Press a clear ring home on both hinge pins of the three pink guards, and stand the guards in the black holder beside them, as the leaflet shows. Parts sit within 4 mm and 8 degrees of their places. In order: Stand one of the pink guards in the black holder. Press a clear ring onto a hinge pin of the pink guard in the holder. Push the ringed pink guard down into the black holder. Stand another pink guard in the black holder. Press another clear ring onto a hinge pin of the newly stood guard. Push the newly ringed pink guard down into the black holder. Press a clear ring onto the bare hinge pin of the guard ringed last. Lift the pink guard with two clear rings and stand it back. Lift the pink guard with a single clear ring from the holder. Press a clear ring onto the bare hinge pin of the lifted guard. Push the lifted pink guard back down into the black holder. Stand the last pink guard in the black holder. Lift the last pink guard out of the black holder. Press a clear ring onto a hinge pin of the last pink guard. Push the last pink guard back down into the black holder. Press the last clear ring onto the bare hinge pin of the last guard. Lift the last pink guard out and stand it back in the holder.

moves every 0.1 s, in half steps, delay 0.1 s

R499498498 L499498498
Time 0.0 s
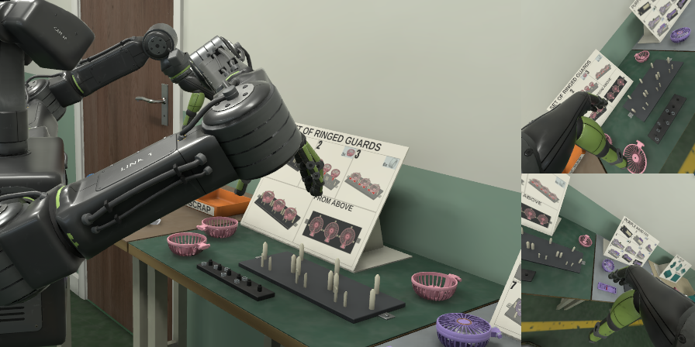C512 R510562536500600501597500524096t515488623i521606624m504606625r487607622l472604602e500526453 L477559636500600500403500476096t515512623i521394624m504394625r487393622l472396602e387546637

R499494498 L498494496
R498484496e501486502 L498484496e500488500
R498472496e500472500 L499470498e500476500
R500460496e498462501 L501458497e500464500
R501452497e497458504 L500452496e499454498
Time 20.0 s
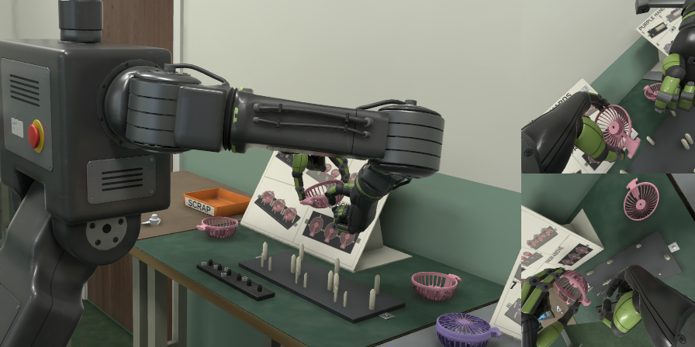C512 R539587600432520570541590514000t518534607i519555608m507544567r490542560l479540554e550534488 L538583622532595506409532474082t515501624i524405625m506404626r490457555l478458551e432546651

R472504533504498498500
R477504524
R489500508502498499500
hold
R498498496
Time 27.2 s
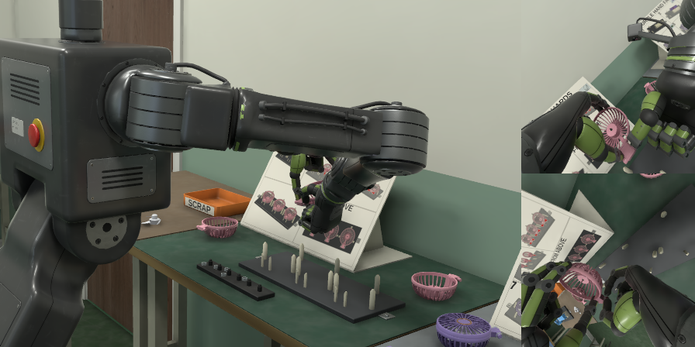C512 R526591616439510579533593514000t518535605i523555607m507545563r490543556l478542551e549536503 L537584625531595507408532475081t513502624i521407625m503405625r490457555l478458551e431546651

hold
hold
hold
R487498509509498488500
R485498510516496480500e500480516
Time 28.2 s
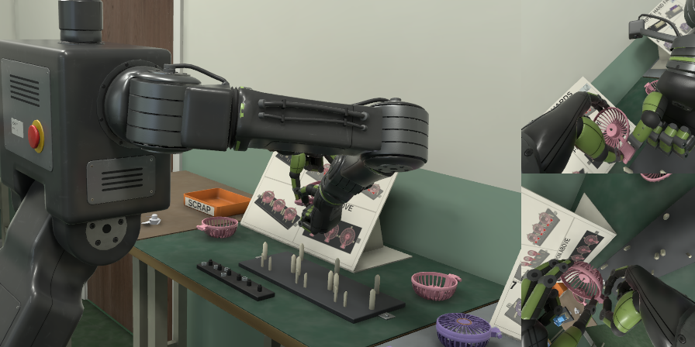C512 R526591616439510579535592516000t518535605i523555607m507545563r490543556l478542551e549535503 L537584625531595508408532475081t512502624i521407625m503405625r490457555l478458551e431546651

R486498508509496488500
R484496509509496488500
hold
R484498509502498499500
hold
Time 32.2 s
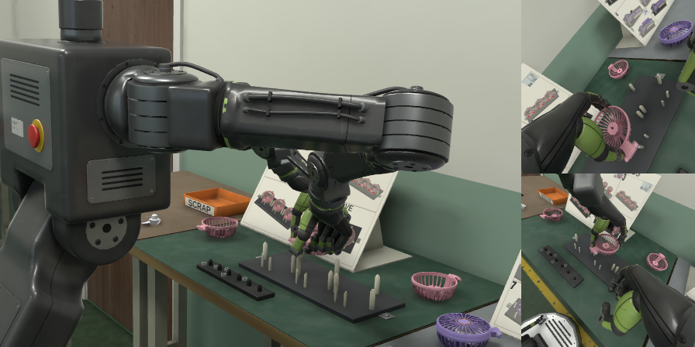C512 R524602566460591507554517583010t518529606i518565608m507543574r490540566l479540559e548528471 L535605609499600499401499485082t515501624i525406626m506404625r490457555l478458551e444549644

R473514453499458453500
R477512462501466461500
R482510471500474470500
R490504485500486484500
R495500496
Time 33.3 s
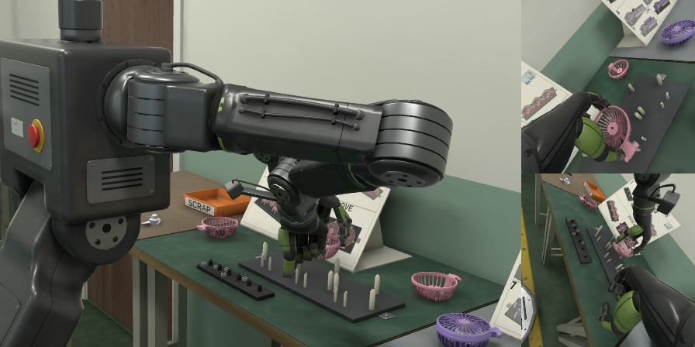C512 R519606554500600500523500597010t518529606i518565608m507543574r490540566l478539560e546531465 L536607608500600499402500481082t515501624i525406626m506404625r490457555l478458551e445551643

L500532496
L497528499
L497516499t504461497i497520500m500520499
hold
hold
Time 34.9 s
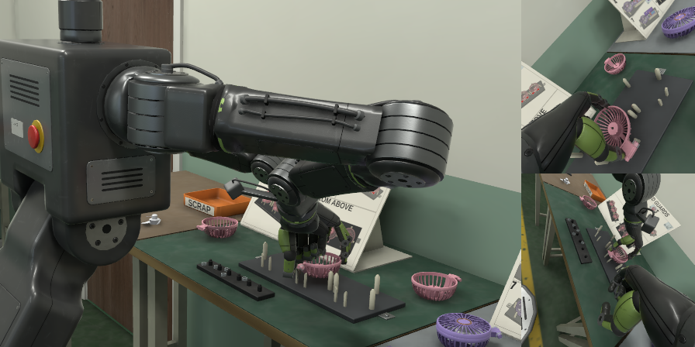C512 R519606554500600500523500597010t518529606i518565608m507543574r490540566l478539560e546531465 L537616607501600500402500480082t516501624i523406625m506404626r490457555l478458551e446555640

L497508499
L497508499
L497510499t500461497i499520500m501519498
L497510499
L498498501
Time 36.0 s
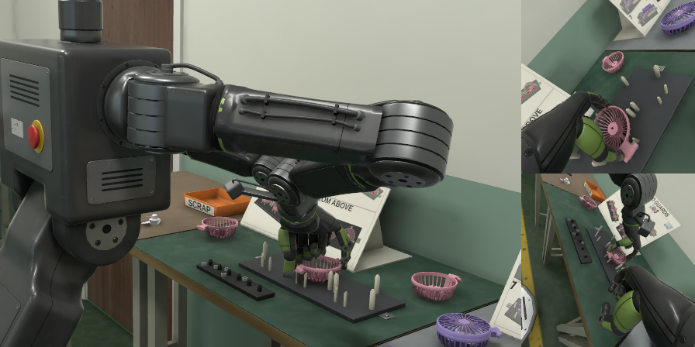C512 R519606554500600500523500597010t518529606i518565608m507543574r490540566l478539560e546531465 L537618607500600500402500480082t514502624i524406625m506404626r490457555l478458551e446556640

L496498500502502499500t501490501i499505501m500505500
L498498501500504500500t500501500i500499500m500499500
L498498501499506498500t499503500i500497500m500497500
L500498500499512498500t499505500i500495500m500495500
L500498500500518500500t500510499i500490499m500490500r500502504l501502504
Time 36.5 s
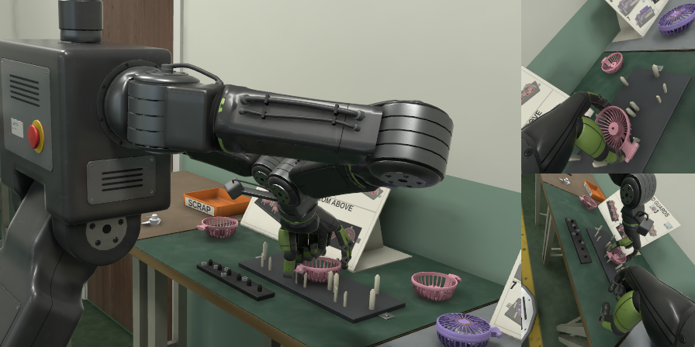C512 R519606554500600500523500597010t518529606i518565608m507543574r490540566l478539560e546531465 L537618607501600500401501483086t515504624i524403625m506402626r490457555l478458551e446556640

L501496502500520500500t500511498i500493499m500493500l500501503
L499494503500518500500t501506498i499495499r500502507l501502506
L498488501500512500500t501501500
L497482499r500500502l500500503
L497470499499502498500t500499501r500500502l500500502
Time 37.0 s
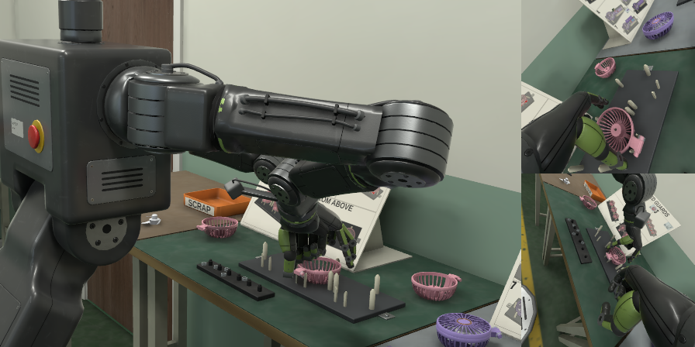C512 R519606554500600500523500597010t518529606i518565608m507543574r490540566l478539560e546531465 L538617607500600500400500498096t515514622i524394624m506394626r490459563l479460557e445554641

L497460499r500500502l500500502
L498452501
L497450499r500500502
L498456501e504472507
L497466499r500501501l501501501
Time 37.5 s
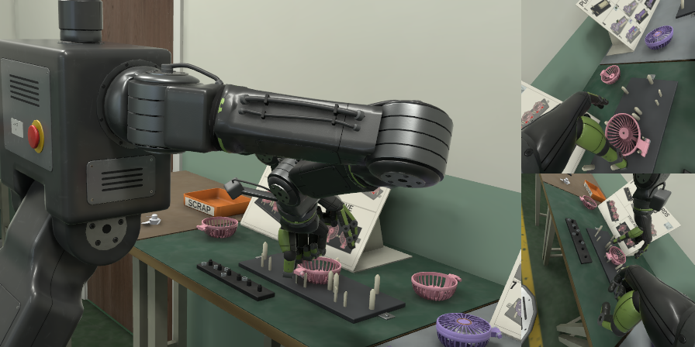C512 R519606554500600500523500597010t518529606i518565608m507543574r490540566l478539560e546531465 L538606607501600499400501498096t515513623i523394624m506394626r490459565l478460559e445549643

hold
L496494500
hold
hold
R487500523 L483496523
R480502547 L464496547500498500500
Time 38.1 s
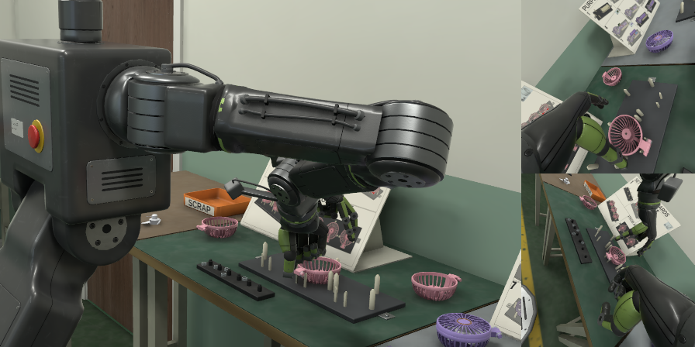C512 R519606554500600500523500597010t518529606i518565608m507543574r490540566l478539560e546531465 L537603607501600499400501498096t515513623i523394624m506394626r490460566l479461560e445546644

R473504567 L448496569500496500500
R468506579 L443496579500496500500
R464506585e509516609 L438494583
R462506586e500512614 L436494584500496500500
R463506588 L436492584
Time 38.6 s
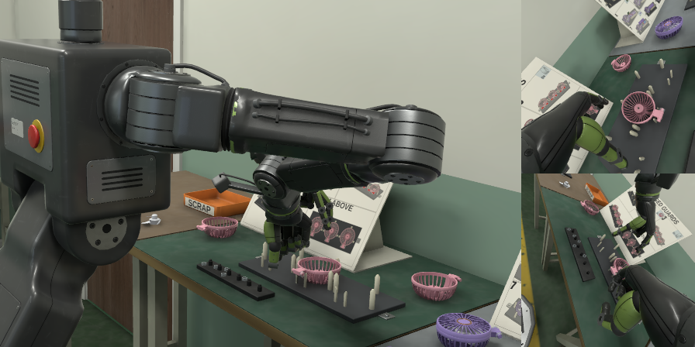C512 R512608572500600500523500597010t518529606i518565608m507543574r490540566l478539560e550535488 L525602625501600500400501496096t515513623i523394624m506394626r490460566l479461560e429544652

R465506587 L435494583500496500500e428480518
R464506585 L438494583501496502500
R465506583 L438494583501496502500
R470510575e473514576 L438494583500496500500
R476514561e472514563 L436494584500496500500
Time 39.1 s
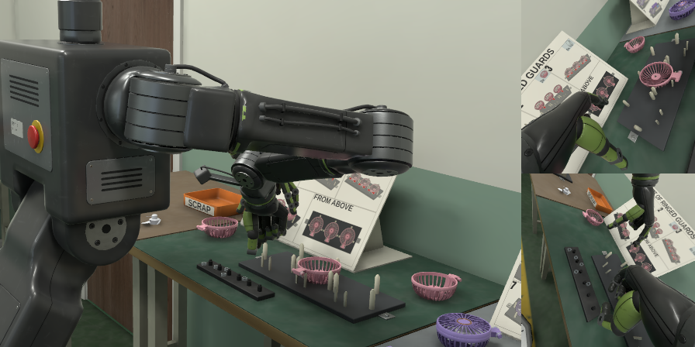C512 R502610596500600500523501597010t518529606i518565608m507543574r490540566l478539560e545540515 L508601649501600500400501492096t515513623i523394624m506394626r490460566l479461560e409540657

R485524535e480518538 L439494585500496500500
R494528515 L440494582501496502500
R499518503 L439494581501496502500
L439494581502496499500
L446500572502492499500
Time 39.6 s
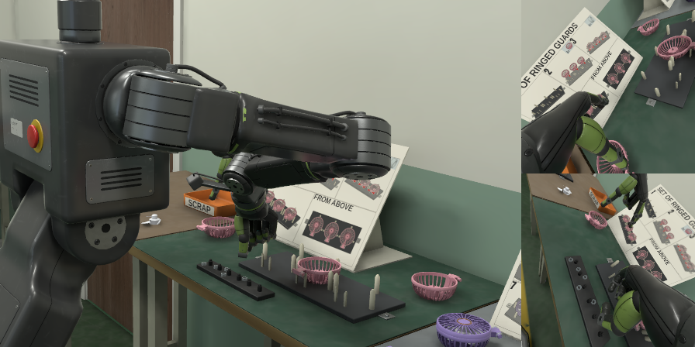C512 R499616605500600500523500597010t518529606i518565608m507543574r490540566l478539560e541544524 L491600672500600500401500489096t515513623i523394624m506394626r490460566l479461560e394537656

L455510560501490502500
L473522538501486502500
L487530514501484502500
L496520500500488500500
hold
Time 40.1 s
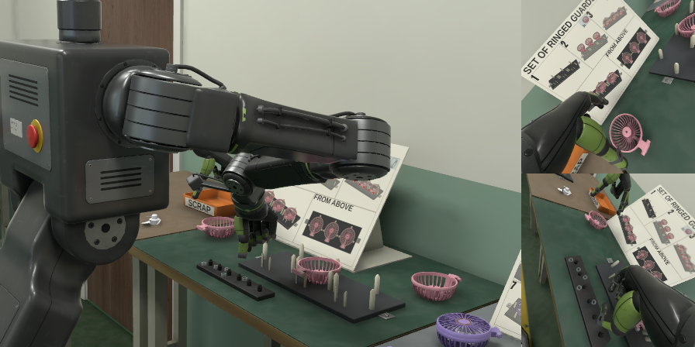C512 R499616606500600500523500597010t518529606i518565608m507543574r490540566l478539560e541544524 L481604686500600500402500480096t515513623i523394624m506394626r490460566l479461560e389538655

hold
hold
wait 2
R500498496 L503498496
R502498495
hold
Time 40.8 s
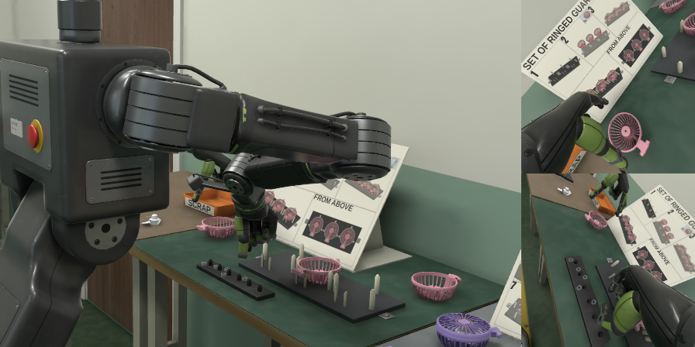C512 R499616605500600500523500597010t518529606i518565608m507543574r490540566l478539560e541544524 L481606686500600500403500476096t515513623i523394624m506394626r490460566l479461560e389538655

L500496496
hold
hold
R498516501500498500500 L499522498e510502501
R496536502 L501544497501500502500
R496546502 L501554497
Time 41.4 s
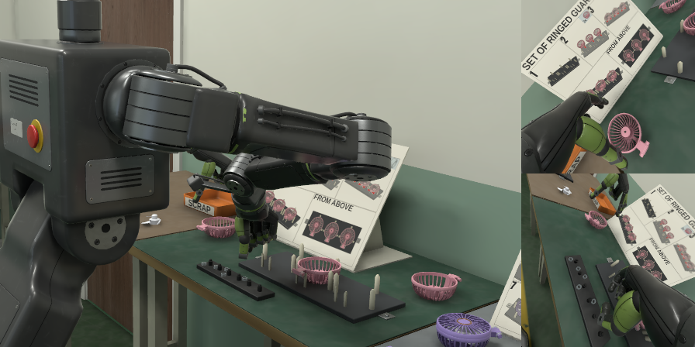C512 R499617605500600500523500597010t518529606i518565608m507543574r490540566l478539560e541544524 L482608686500600500403500476096t515513623i523394624m506394626r490460566l479461560e389539656

R498544501 L499552498
R497536499 L499544498502500499500
R499526498 L500532496
R500514496 L498516496
hold
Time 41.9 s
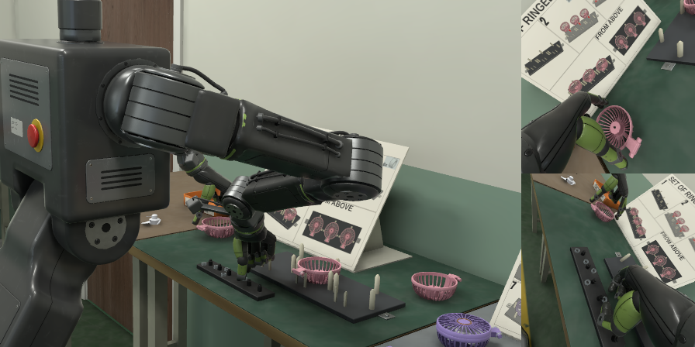C512 R498628606500600500522500597010t518529606i518565608m507543574r490540566l478539560e538552525 L482621686500600500403500476096t515513623i523394624m506394626r490460566l479461560e393543655

hold
R499498498
Lt500493501i500505501m500505499
R499502498
R501504497501500497500 Lt500492502i500507501m500504500
R501504497 Lt500495501i500506500m500506500
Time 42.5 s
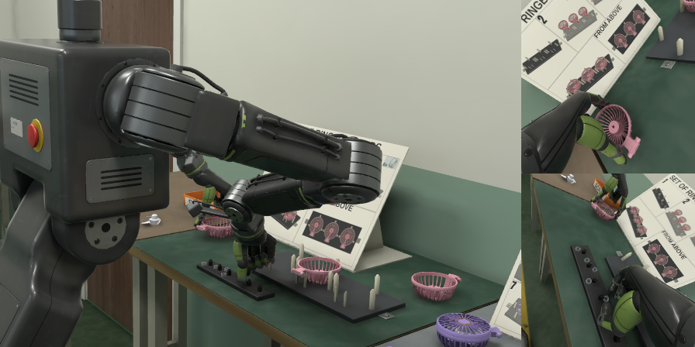C512 R498629606500600500522500597010t518529606i518565608m507543574r490540566l478539560e538553525 L482622686500600501403500476096t515509623i523398625m506398625r490460566l479461560e393544655

R501504497500500500500 Lm500506500
R499504498e498498505 Lt500503500i500499500
R499506498e498498505 Lt500496502i500503501
R498498496e500500500 Lt500481504i500511502m500509501r500499498l500499498
R498496496i499501501e499504498 Lt501465502i499519501m500515500r500500497l501500497
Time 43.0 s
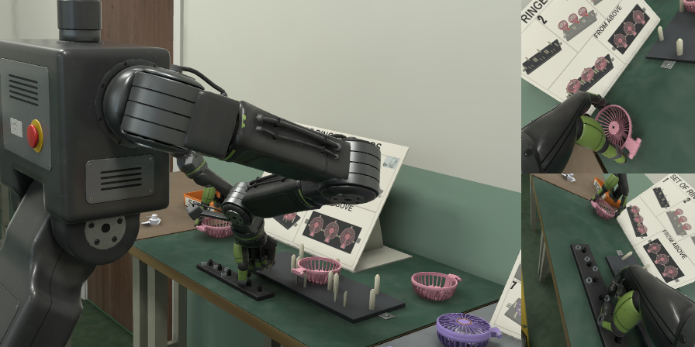C512 R499630606500600500523500597010t518529606i518564607m507543574r490540566l478539560e537553525 L482622686500600501403500476090t515507625i523402625m506403625r490460566l479461560e393544655

Lt501462501i499519501m500517499
R501498497 Lm500517499r500500497l501500497
Li499519501m500518499r500500497
Lt501465500l500500497
Lr500500497l500500498
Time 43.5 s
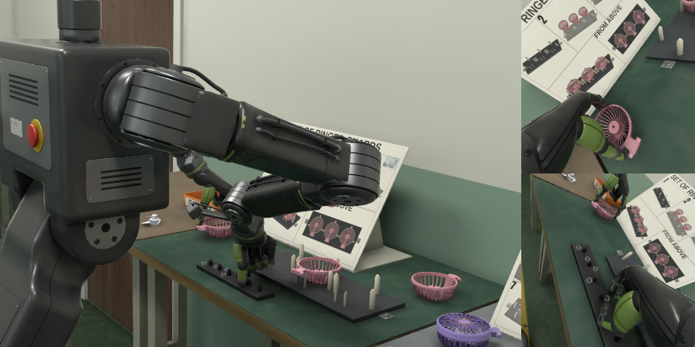C512 R498630606500600500522500597010t518529606i517565608m507543574r490540566l478539560e537554525 L482622686500600501403500476083t515502626i524404626m506404625r490460561l479461555e393544655

R499496498
Lr500499497l500499498
R499496498
hold
Lr499499499l500499499
hold
Rt500505500i501495500
Lr500499499l500499499
Ri501495500
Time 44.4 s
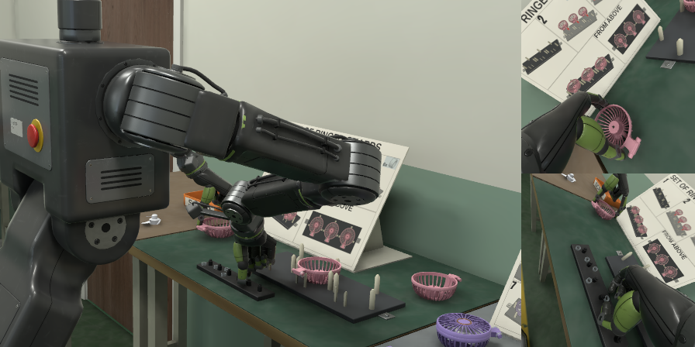C512 R498630606500600500522500597007t518531606i518563608m507543574r490540566l478539560e537553525 L482622686500600501403500476083t515502626i524404626m506404625r490458557l478459552e393544655

Ri501495500
Ri500495500
Rt499497500i500495500
Ri500495500
Rt500497500i501495500
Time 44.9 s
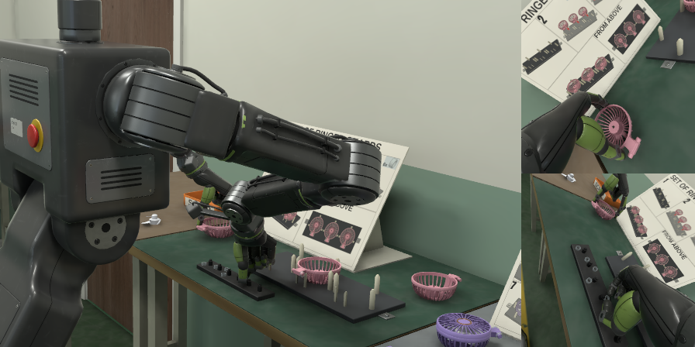C512 R498630606500600500522500597002t517533606i519556608m507543574r490540566l478539560e537553525 L482622686500600501403500476083t515502626i524404626m506404625r490458556l478458551e393544655

Rt500502500i500499499 Lt502466501i498520501r500499499
Rt501506499i501497498m500500498r500500498l501501498
Rt501506498i501497497m500500497r500500497
Ri501497498m500500497l501500497
Ri500496498m500500497r500500497l500500497
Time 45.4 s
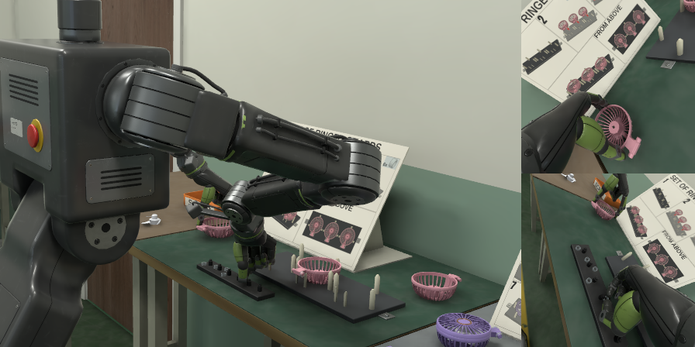C512 R498630606500600500522500597000t518534606i519554608m507543572r490540564l479540558e537553525 L482622686500600501403500476083t515503626i524405626m506404625r490457556l478458551e393544655

Rt500503499m500500497r500500497
Rm500500497r500500497l500500498
Ri501495497m500500497r500501498l500501498
hold
R501494497 L500482496
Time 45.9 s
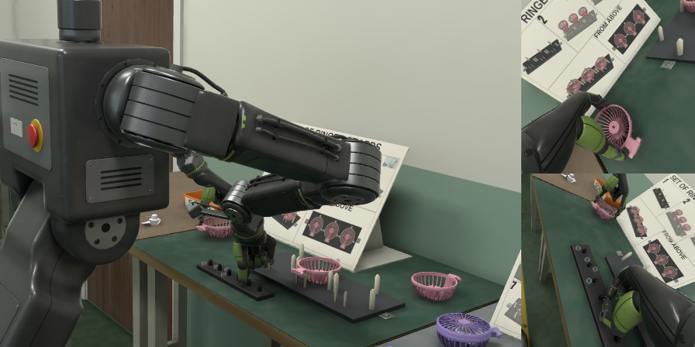C512 R498630606500600500522500597000t518534606i519554608m507543567r490541560l479540554e537553525 L482622686500600501403500476083t515503626i523405626m506404625r490457556l478458551e393544655

R501484497m500501498r500501498l500501499 L500454496
R499474498 L503428494
R498464496t500505497i501495497l500501498 L509416488
R504456495500504504500t500506497i501494497m500501498r499501498 L522424470500500496500
R516446496499512512500 L542440448501500493500
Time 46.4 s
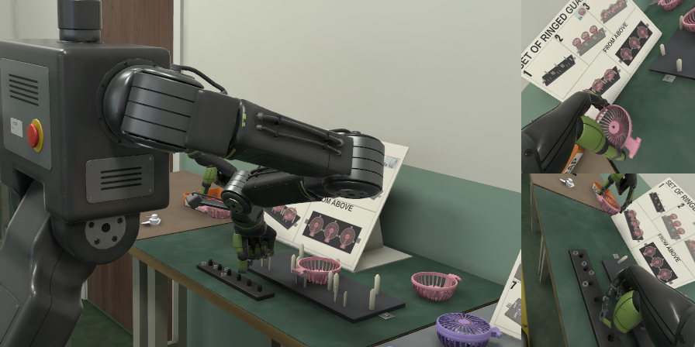C512 R498624606500600500523500597000t518534607i519554608m507544565r490542558l478541553e539551524 L483607685500600501403501476083t515503626i523405626m506404625r490457556l478458551e390539656

R527446495499522523500e521470475 L558458430501498490500
R541452492498534538500e523474463 L567466423501498488500
R550460491498542547500 L567472418501500488500
R554462491500546550500 L568472416502500487500e543506504
R553464489498546551500 L566472416502498487500e549508503
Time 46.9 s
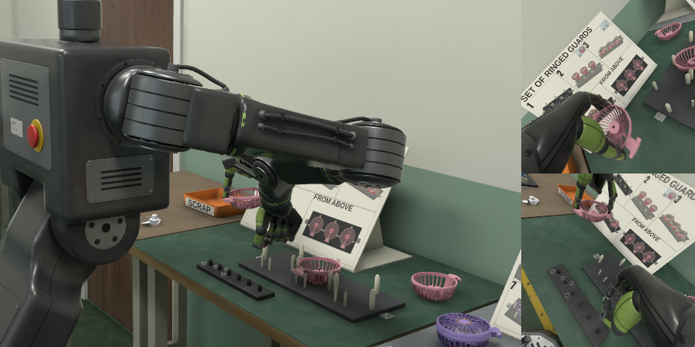C512 R506612605475597502544510589000t517534607i519554608m507545564r490543557l478542552e544545516 L498598668509600502404509475083t515503626i523405626m506404625r490457556l478458551e395538656

R552464488498546551500 L567470418501498488500e556508502
R552466488498546551500 L567472418501500488500t501466501e563516498
R552466488498546551500 L567472418502500487500e565520494
R552466488497546549500 L567474418502498487500e566522492
R550468487497546549500 L567472418503498489500e575522487
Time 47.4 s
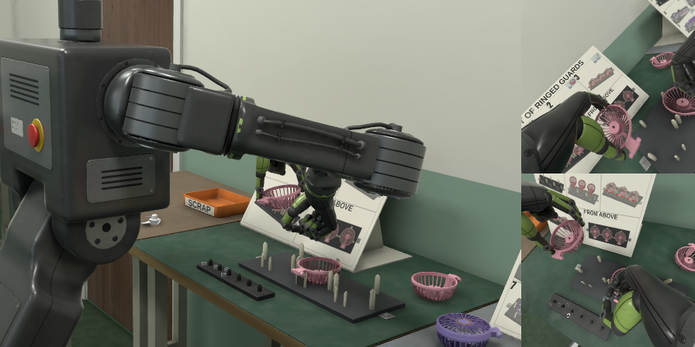C512 R521601603434572523567543560000t517534607i519554608m507545564r490543557l478542552e547545502 L519590644521598504406522474083t515503626i523405626m506404625r490457556l478458551e409542656

R549468485498548551500 L565472422503500489500e577518483
R547466486498548551500 L562474426501500490500e572514482
R545466487497546549500 L552478436501498490500e564514479
R543468491497544549500 L540482449501498490500
R529474498498540547500 L526488468
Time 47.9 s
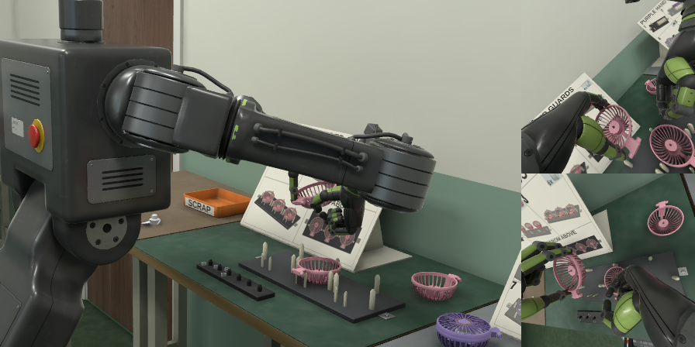C512 R534591601425538554559575530000t517534607i519554608m507545564r490543557l478542552e548546492 L536584625530595506409531473083t515503626i523405626m506404625r490457556l478458551e428546652

R508484511499536539500 L510494485
R487494523499528528500
R473502530499518519500 Lt500467501
R473502526500508509500
hold
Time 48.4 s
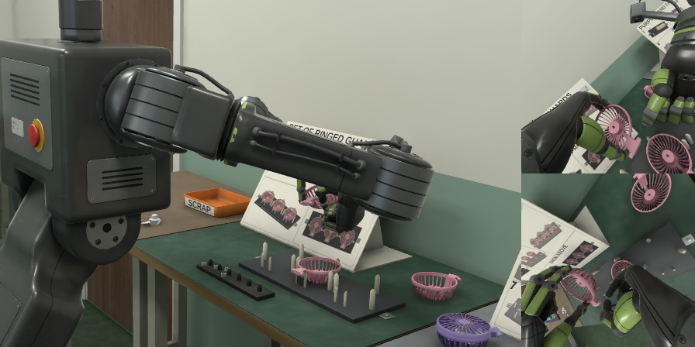C512 R534589607433518572541590515000t517534607i519554608m507545564r490543557l478542552e547549491 L538583622532595506409532473083t515503626i523405626m506404626r490457556l478458551e432547650

R496498500500500500500
hold
R497498499
hold
hold
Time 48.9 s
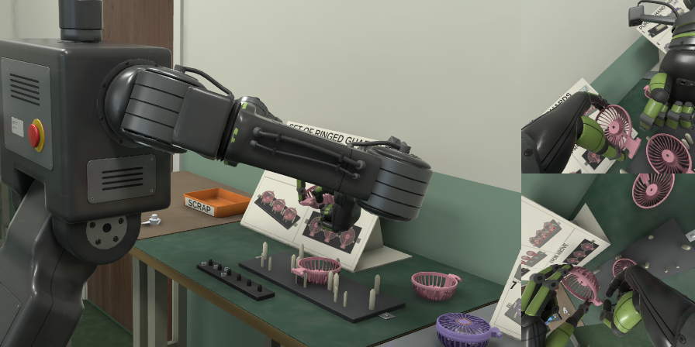C512 R533589608433517572540590515000t517534607i519554608m507545564r490543557l478542552e547549492 L538583622531595506409532473083t515503626i523405626m506404625r490457556l478458551e432547650

R496498502 L496498502
hold
hold
hold
R492500502499502498500
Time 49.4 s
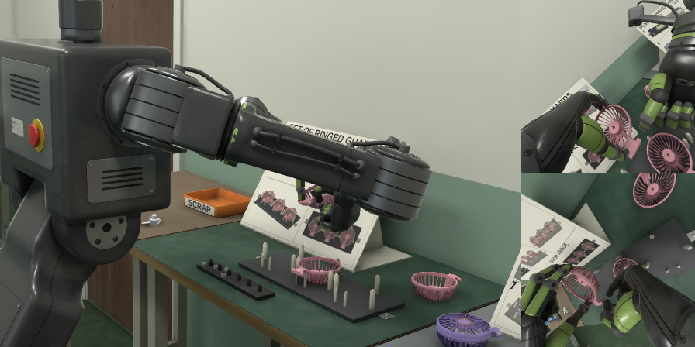C512 R533589608433518572540590515000t517534607i519554608m507545564r490543557l478542552e547549493 L538583623531595506409532473083t515503626i523405626m506404626r490457556l478458551e432547650

R488502507
R486502508501500497500
R491502505501500497500
R494500501
hold
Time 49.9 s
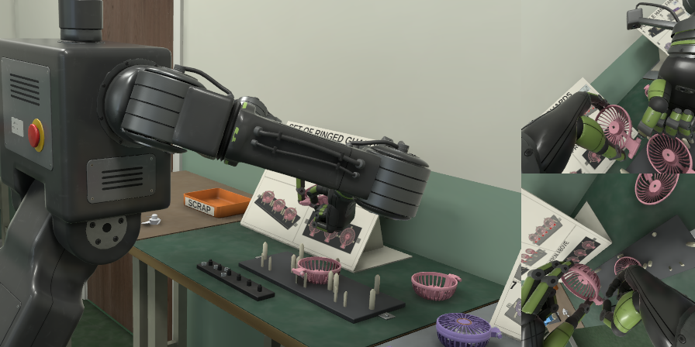C512 R531590610434519573542589515000t517534607i519554608m507545564r490543557l478542552e547549494 L538583623531595506409532473083t515503626i523405626m506404626r490457556l478458551e432547650

hold
Rt500507496i501494497m500500499r500501499l500500499
hold
hold
R499498498
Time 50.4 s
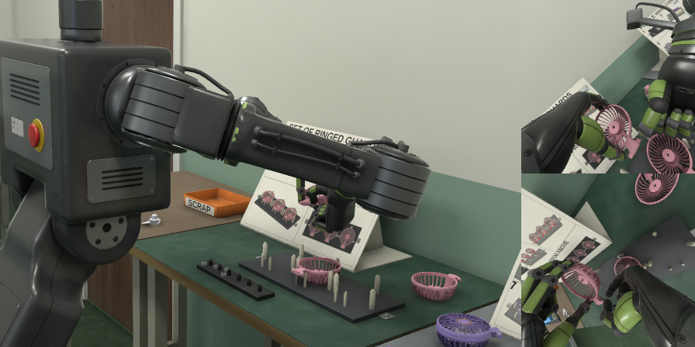C512 R531590610434519573542589515000t517534607i519554609m507545563r490543556l478542551e547549494 L538583623531595506409532473083t515503626i523405626m506404626r490457556l478458551e432547650

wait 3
R499496498
hold
R496496502
R493498504
R493498504
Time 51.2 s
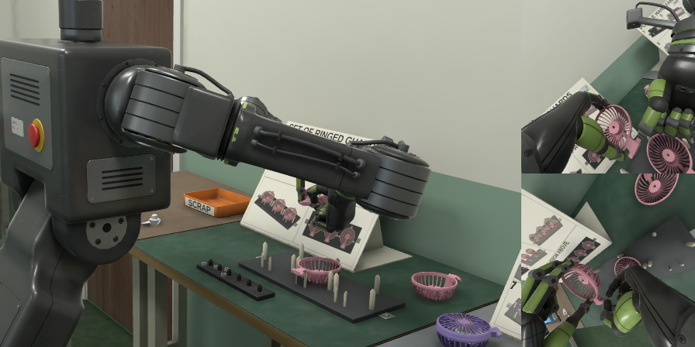C512 R531590610434519573542590515000t517534607i519554609m507545563r490543556l478542551e547549494 L538583623531595506409532473083t515503626i523405626m506404626r490457556l478458551e432547650

R493498504 Lt501468501i498520501
R493498504
hold
hold
R499498498
